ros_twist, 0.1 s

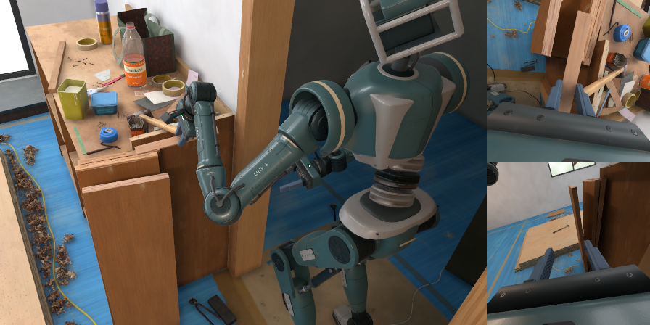R 211 180 773, 18 96 -22, 98 -19 0, 58. L 350 466 948, 42 15 -90, 91 -13 40, 25. Camera -620 842 1691, 66 -41 -63, -49 -87 6

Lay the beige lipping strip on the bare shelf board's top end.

right_twist: {linear: {x: 0.016, y: 0.213, z: -0.002}, angular: {x: 0.00, y: 0.00, z: 0.00}}
right_gripper: {position: 0.058}
left_twist: {linear: {x: -0.186, y: 0.050, z: -0.207}, angular: {x: 0.36, y: 0.62, z: 0.00}}
left_gripper: {position: 0.019}
